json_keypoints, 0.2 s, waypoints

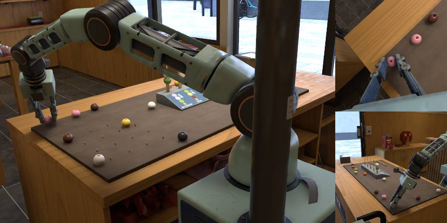R 788 147 47, 43 -23 -88, -47 -88 0, 28. Base. Camera -352 532 468, 74 -58 -35, -63 -77 -5
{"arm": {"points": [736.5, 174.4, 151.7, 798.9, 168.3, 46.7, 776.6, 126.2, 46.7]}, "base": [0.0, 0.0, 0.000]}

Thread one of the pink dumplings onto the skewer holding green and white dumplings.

{"arm": {"points": [731.0, 153.1, 181.3, 792.6, 143.6, 76.7, 773.1, 107.4, 76.6]}, "base": [-0.3, -0.3, 0.000]}
